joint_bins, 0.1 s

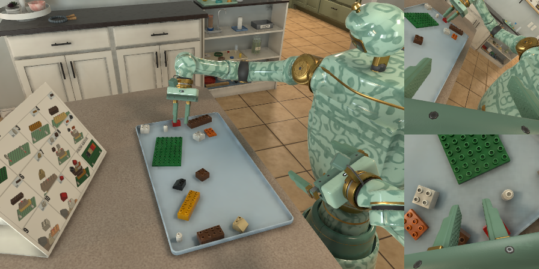R joints 30 68 -2 96 -123 106 -74, 490 -443 51, 32 40 -86, 77 -64 -1, 31. L joints 58 40 -16 108 -86 100 -45, 431 138 246, -16 -95 -26, -92 5 40, 110. Torso joints 283. Base. Camera 923 513 707, -40 -72 -57, -88 48 0

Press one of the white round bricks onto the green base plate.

128 128 128 128 128 128 128 73 128 128 128 128 128 128 128 255 128 128 128 128
